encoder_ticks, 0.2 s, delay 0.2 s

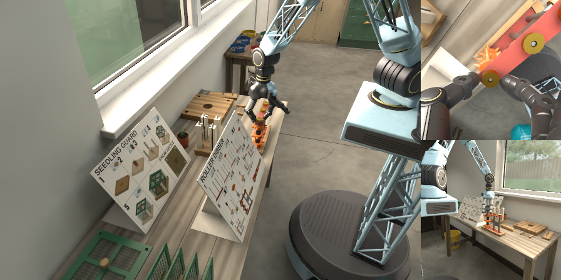R joints -55 33 -44 131 46 32 99, 518 142 187, 0 0 -100, -57 -82 0, 35, tips 0 -30 176, 30 121 160, 0 28 178, -30 123 158. Torso joints 519. Camera 125 1133 877, 44 -66 -61, -84 -54 -3
1428,2429,1550,3535,2569,2415,3179,35,0,-30,176,30,121,160,0,28,178,-30,123,158,519

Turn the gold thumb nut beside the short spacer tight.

1471,2412,1605,3534,2518,2391,3006,33,0,-28,176,30,124,157,0,27,178,-30,125,157,519
